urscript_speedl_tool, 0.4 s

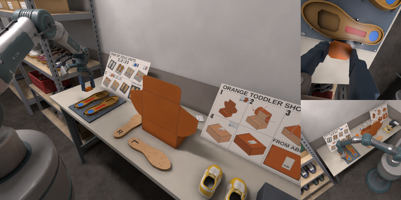R -461 525 944, -10 99 -11, -63 -15 -76, 58. Base. Camera 613, 0 54 84, 100 -1 0

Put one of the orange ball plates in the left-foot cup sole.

speedl(in_tool([0.120, -0.103, 0.045, 0.00, 0.00, 0.00]), a=5)
rq_move(119)
set_base([0.000, 0.000, 0.000])
